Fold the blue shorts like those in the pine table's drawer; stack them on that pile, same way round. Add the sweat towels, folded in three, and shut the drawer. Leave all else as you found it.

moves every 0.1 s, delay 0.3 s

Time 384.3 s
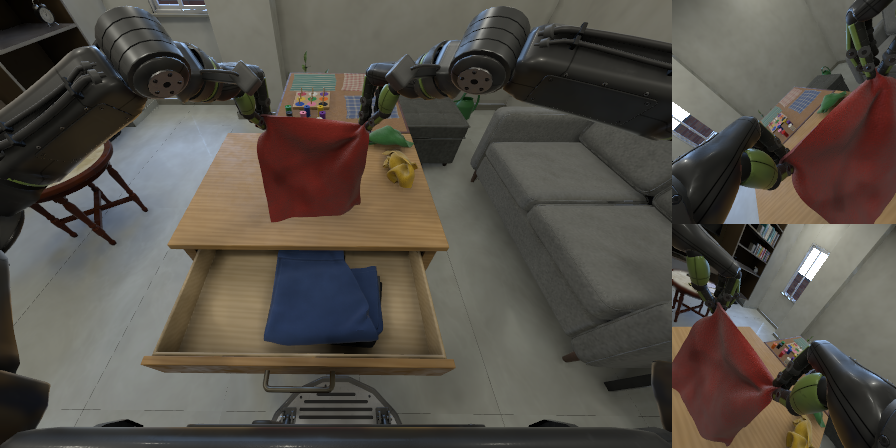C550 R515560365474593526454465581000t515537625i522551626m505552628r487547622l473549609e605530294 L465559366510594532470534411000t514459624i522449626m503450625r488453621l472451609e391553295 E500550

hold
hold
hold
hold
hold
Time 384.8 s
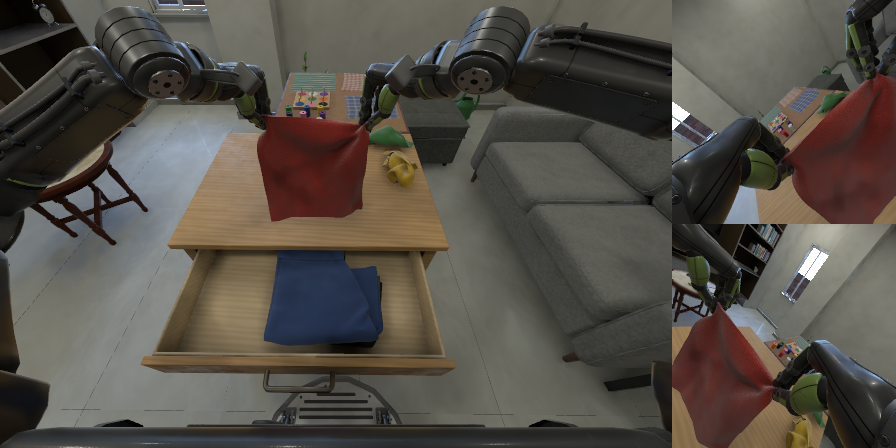C550 R515560365474593526454465581000t515537625i522551626m505552628r487547622l473549609e605530294 L465559366510594532470534411000t514459624i522449626m503450625r488453621l472451609e391553295 E500550

hold
hold
hold
hold
hold
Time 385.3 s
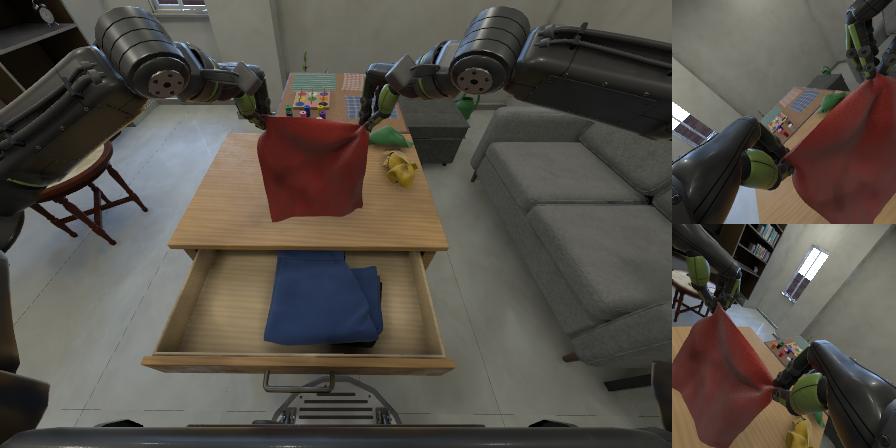C550 R515560365474593526454465581000t515537625i522551626m505552628r487547622l473549609e605530294 L465559366510594532470534411000t514459624i522449626m503450625r488453621l472451609e391553295 E500550

hold
hold
hold
hold
hold
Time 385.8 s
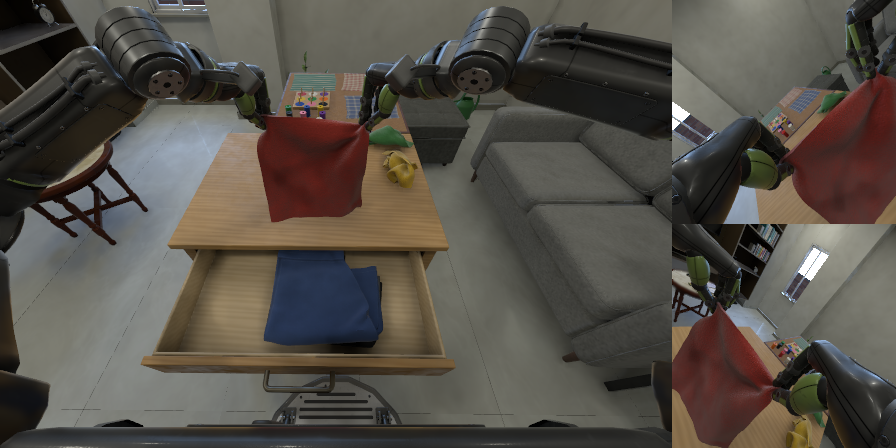C550 R515560365474593526454465581000t515537625i522551626m505552628r487547622l473549609e605530294 L465559366510594532470534411000t514459624i522449626m503450625r488453621l472451609e391553295 E500550

hold
hold
hold
hold
R502503504500501499500 L499501503501500499500
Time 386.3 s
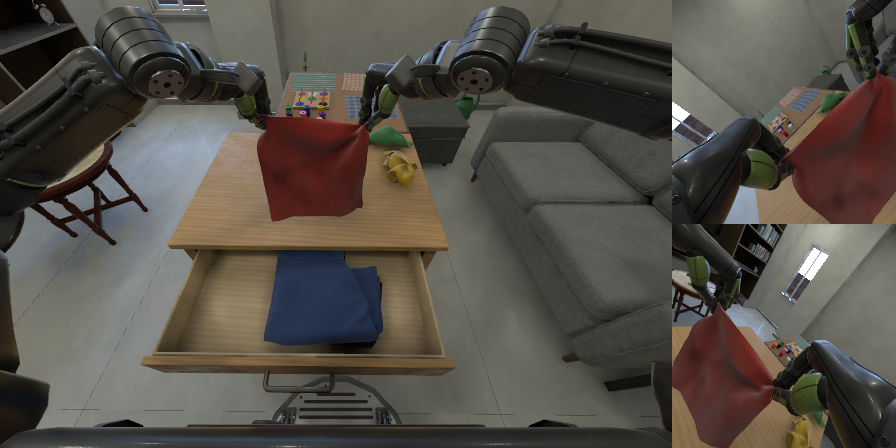C550 R515560365474593526454465581000t515537625i522551626m505552628r487547622l473549609e605530294 L465559366510594532470534411000t514459624i522449626m503450625r488453621l472451609e391553295 E500550

R502505509501502500500 L499503508502500499500
R502507514503503501500 L499505514504500499500e500503500
R503507518504503501500 L500506517505500498500
R503508520504503501500e494505507 L500506519505499498500
R503508521505503502500 L501506519505499498500
R502509521505503502500 L501507520506500498500
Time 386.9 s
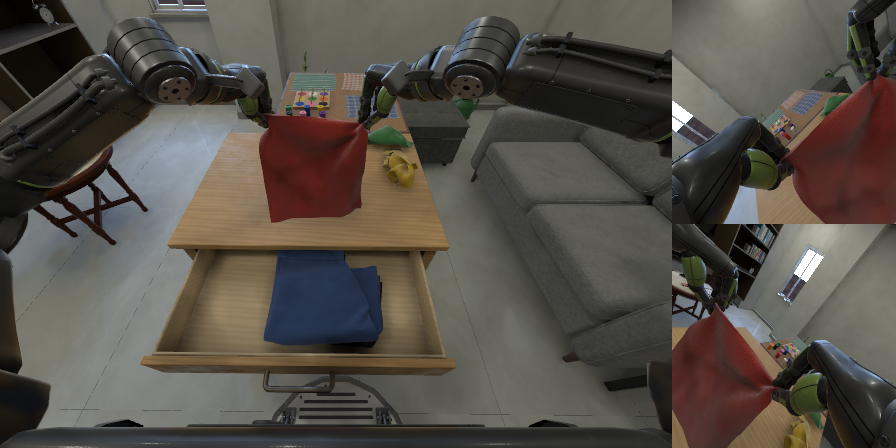C550 R515562372473591531457460581000t515537625i522551626m505552628r487547622l473549609e603532295 L466561373512592538471540413000t514459624i522449626m503450625r488453621l472451609e391554295 E500550

R503509521505503501500 L501508520506500498500
R502507521505503501500 L500507520505500498500
R502507520505503502500 L500507519505500498500
R502508521505503502500 L500507519506499499500
R502508521505503502500 L500507520506499499500
